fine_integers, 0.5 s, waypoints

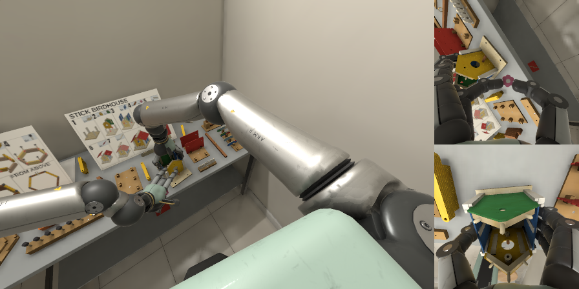R 631 8 67, 0 0 -100, 35 -94 0, 88, tips 0 -55 144, 23 50 147, 0 51 147, -23 50 147. L 463 52 90, 50 -30 -81, -65 49 -58, 13, tips 0 18 129, 23 -89 139, 0 -13 131, -23 -89 139. Base. Camera 128 -29 681, 62 -27 -74, -39 -92 0
63054,812,6652,30890,5504,-53,8830,0,-5491,14443,2303,5040,14660,0,5109,14664,-2303,5035,14651,46304,5222,8998,-12350,24154,-7468,1265,0,1779,12896,2303,-8936,13912,0,-1256,13124,-2303,-8928,13892,0,0,0

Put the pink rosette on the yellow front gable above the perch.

63079,789,6619,30931,5516,-50,7321,0,-2087,14145,2303,4357,14665,0,1156,14056,-2303,4305,14662,52661,-2096,8651,-6935,22050,-5365,0,0,1517,12737,2303,-8994,13857,0,-901,12962,-2303,-8977,13843,-4,5,-3
